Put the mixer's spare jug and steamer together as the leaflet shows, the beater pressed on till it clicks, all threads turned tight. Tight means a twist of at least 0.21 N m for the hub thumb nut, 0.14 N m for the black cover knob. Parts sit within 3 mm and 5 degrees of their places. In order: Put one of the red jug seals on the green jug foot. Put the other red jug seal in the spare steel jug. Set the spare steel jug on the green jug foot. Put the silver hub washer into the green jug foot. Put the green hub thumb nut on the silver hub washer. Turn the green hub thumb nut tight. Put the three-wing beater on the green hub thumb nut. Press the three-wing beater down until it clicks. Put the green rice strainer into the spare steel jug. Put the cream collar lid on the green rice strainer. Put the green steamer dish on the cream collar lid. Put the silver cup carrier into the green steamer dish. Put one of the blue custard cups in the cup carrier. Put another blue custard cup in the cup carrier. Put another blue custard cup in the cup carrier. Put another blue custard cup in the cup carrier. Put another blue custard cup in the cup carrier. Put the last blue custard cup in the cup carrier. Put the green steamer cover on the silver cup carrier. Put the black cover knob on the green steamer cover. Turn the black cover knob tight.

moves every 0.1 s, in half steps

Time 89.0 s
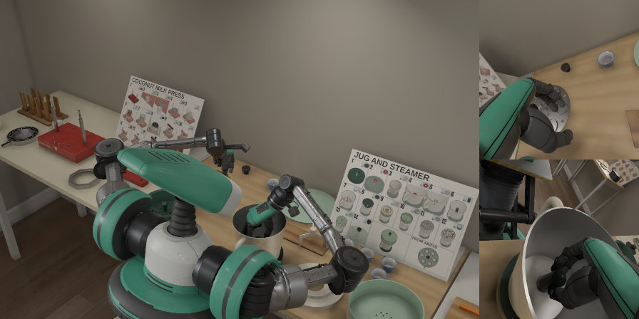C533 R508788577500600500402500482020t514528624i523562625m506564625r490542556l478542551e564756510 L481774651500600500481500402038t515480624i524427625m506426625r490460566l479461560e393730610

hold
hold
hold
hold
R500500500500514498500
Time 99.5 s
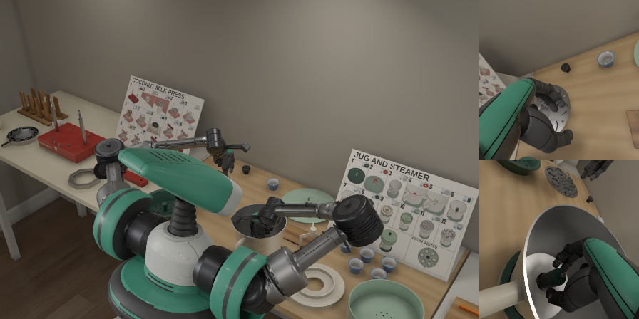C533 R508788577501600499474501597034t515522624i524571625m506571625r490540566l478539559e564703495 L481774651500600500481500402038t515480624i524427625m506426625r490460566l479461560e393730610

R500498502504434502500e534560483
R500498504504434502500e543594488
R502500500502432502500e539608496
R502500500500424500500e525606513
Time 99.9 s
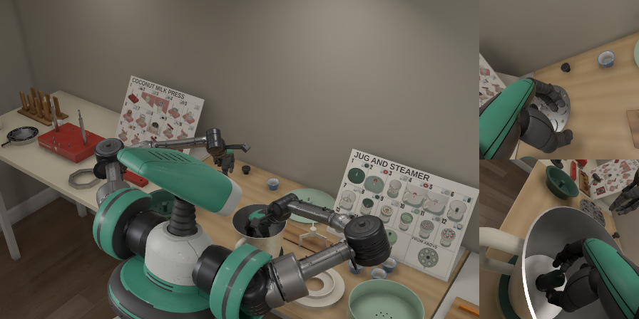C533 R508788577501600500433500574034t515522624i524571625m506571625r490540566l479539559e571719493 L482774651500600500481500402038t515480624i524427625m506426625r490460566l479461560e392730610

R500502498500410500500
R500500500500396500500
R498500500500390502500e476540578
R498500500500388500500
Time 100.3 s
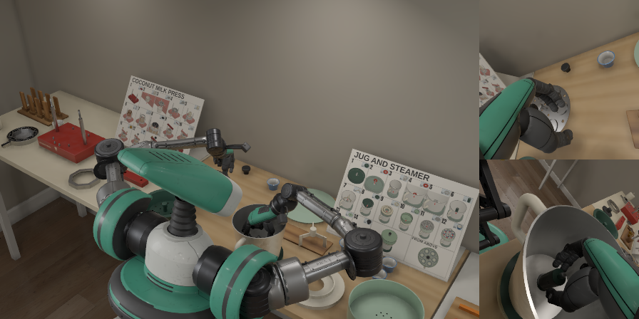C533 R508788577500600500401500513034t515522624i524571625m506571625r490540566l479539559e570734503 L481774651500600500481500402038t515480624i524427625m506426625r490460566l479461560e393730610

R500500500500388500500e457516588
R500500500500386500500t500504500i500496500m500496500
R500500502500386498500e441500586
R500500500498408498500t500504500i500496500m500496500
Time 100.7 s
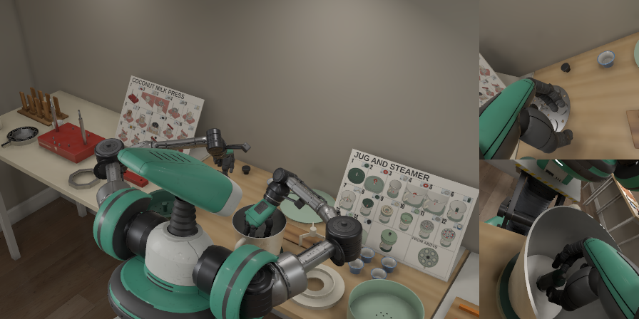C533 R508788577498600500422499438028t515525624i524568625m506568625r490540566l479539559e560737520 L481775651500600500481500402038t515480624i524427625m506426625r490460566l479461560e393730610

R500500500498450496500t500504500i500496500m500496500
R500500500500484496500t500501500i500496500m500496500
Rt500499500i500496500m500496500
Ri500495500m500501500
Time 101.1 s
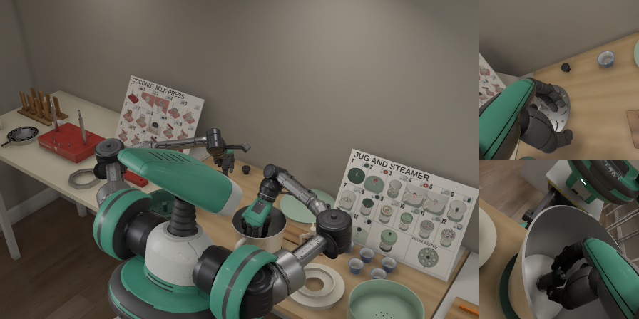C533 R508788577499600500437500422024t515526624i524564625m506565625r490540566l479539559e556736524 L481774651500600500481500402038t515480624i524427625m506426625r490460566l479461560e393730610

R500500500500520498500i500497500
R500502502500562498500t500508499i499498499m500497499e532498461
R502502500500596500500t501514497i498495498m500493498r500500497l500500497
R502500500500610500500e555492417
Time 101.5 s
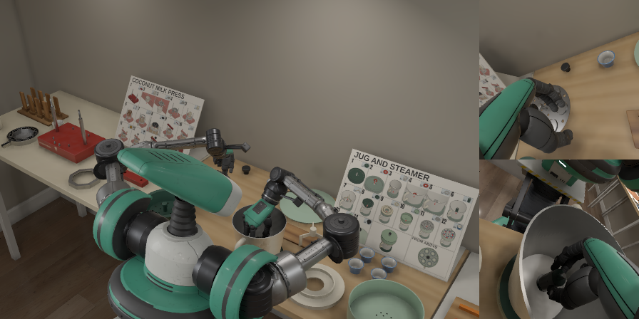C533 R508788577501600500413501451022t515528624i524564625m506564625r490540565l479539559e562736518 L481775651500600500481500402038t515480624i524427625m506426625r490460566l479461560e393731610

R500500500500614500500t501513497i499493498m500493498r500500497
R500498502502614500500t502514496i499491497m500492497r500500497l501501498e544478408
R502498500502612500500t502516495m500491497l501501498
R502498500502610500500t502518494i498490497m500491496r500500497l501501498e522458424
